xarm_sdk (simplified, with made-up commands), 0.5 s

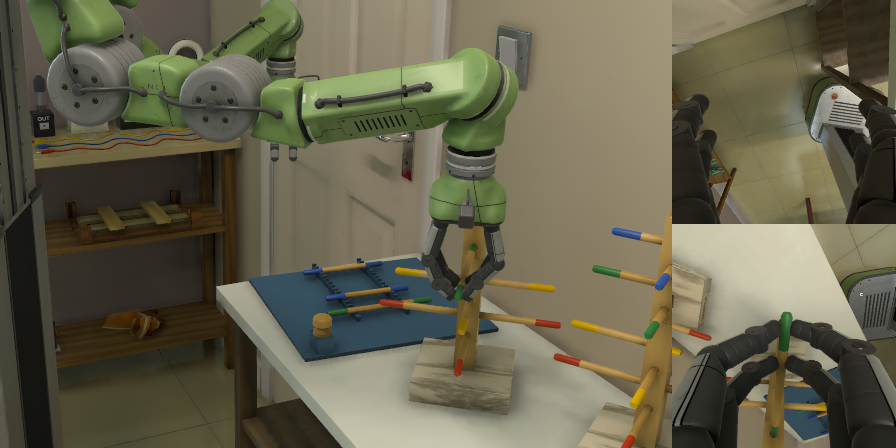R 595 -319 235, 0 3 -100, -99 14 0, 5, tips 19 -8 146, 18 12 146, -18 7 146, -18 -13 146. L 332 477 188, 0 0 -100, 13 -99 0, 126, tips 18 74 147, 18 -74 147, -18 -74 147, -18 74 147. Base. Camera 414 -1392 712, 2 94 -35, 100 -1 3
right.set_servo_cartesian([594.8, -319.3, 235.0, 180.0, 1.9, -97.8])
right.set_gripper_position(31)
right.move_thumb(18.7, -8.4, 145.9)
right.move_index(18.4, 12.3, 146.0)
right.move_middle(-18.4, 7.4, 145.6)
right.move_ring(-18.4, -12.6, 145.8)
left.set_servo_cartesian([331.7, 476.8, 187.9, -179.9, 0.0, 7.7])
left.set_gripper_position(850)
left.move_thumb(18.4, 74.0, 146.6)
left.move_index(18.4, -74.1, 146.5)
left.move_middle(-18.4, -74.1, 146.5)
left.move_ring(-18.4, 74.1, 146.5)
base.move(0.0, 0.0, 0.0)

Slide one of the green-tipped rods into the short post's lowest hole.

right.set_servo_cartesian([605.0, -284.5, 235.5, 180.0, 2.4, -97.8])
right.set_gripper_position(0)
right.move_thumb(18.7, 4.2, 140.3)
right.move_index(18.4, -4.8, 138.5)
right.move_middle(-18.4, -8.7, 137.9)
right.move_ring(-18.4, 2.6, 139.0)
left.set_servo_cartesian([331.7, 476.6, 188.0, -179.9, -0.1, 7.7])
